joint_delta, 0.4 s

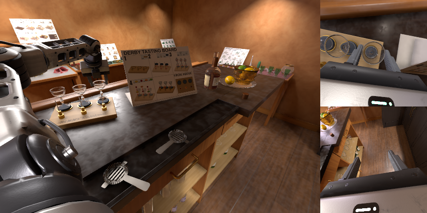R joints 113 64 -91 119 63 -64 -125, 530 -232 247, 84 12 -53, 14 -99 0, 76. L joints 19 103 -22 65 -98 70 43, 326 768 133, 17 46 -87, 94 -35 0, 57. Torso joints 484. Base. Head 48 30. Camera 101 67 382, 58 64 -50, 74 -67 0

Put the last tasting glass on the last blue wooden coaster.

L504497483503500487505495 B500500500 E499500
